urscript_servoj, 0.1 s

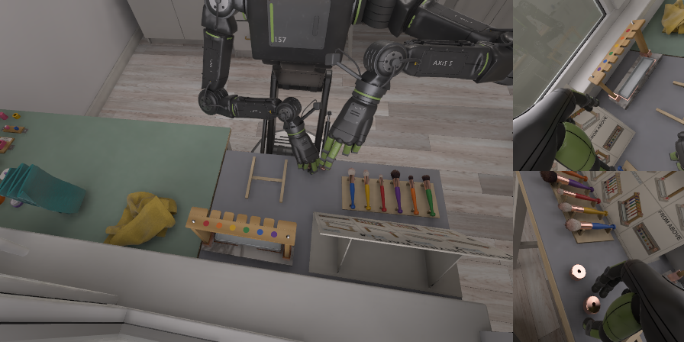R joints 24 14 -72 113 6 -76 37, 308 82 22, 0 0 -100, 75 66 0, 38, tips 15 20 124, 23 73 125, 6 73 125, -10 40 66, -21 39 60. L joints 88 57 -77 132 67 -76 54, 411 145 291, 0 0 -100, -92 40 0, 96, tips 15 12 123, 24 -105 124, 6 -106 126, -10 -40 66, -21 -39 60. Torso joints 431. Base. Camera 819 71 871, -46 -17 -87, -20 98 -8
servoj([0.4187, 0.2475, -1.2592, 1.9756, 0.1072, -1.3195, 0.6410]) # right
rq_move(155) # right
set_thumb([0.015, 0.020, 0.124]) # right
set_index([0.023, 0.073, 0.125]) # right
set_middle([0.006, 0.073, 0.125]) # right
set_ring([-0.010, 0.040, 0.066]) # right
set_little([-0.021, 0.039, 0.060]) # right
servoj([1.5354, 0.9940, -1.3404, 2.3103, 1.1771, -1.3336, 0.9385]) # left
rq_move(0) # left
set_thumb([0.015, 0.012, 0.123]) # left
set_index([0.024, -0.105, 0.124]) # left
set_middle([0.006, -0.106, 0.126]) # left
set_ring([-0.010, -0.040, 0.066]) # left
set_little([-0.021, -0.039, 0.060]) # left
set_torso([0.431])
set_base([0.000, 0.000, 0.0000])

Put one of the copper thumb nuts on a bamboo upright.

servoj([0.4120, 0.2508, -1.2619, 1.9645, 0.1001, -1.3016, 0.6414]) # right
rq_move(154) # right
set_index([0.023, 0.074, 0.125]) # right
set_thumb([0.015, 0.013, 0.124]) # left
set_index([0.024, -0.106, 0.125]) # left
set_base([0.000, 0.000, -0.0001])
